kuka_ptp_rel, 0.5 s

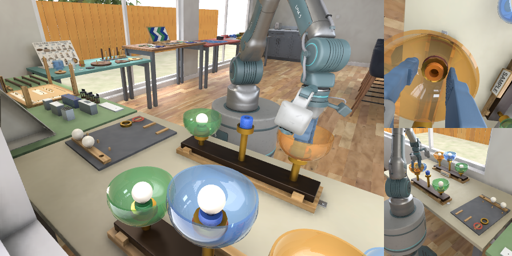R joints -69 23 108 -4 46 138, 231 478 160, 6 3 -100, 92 39 7, 62. Torso joints 119. Base. Camera 737 805 484, -43 -79 -44, -88 47 1

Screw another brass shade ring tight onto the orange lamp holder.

PTP_REL {A1 -1.27, A2 0.08, A3 -0.12, A4 5.43, A5 -1.19, A6 -63.22}
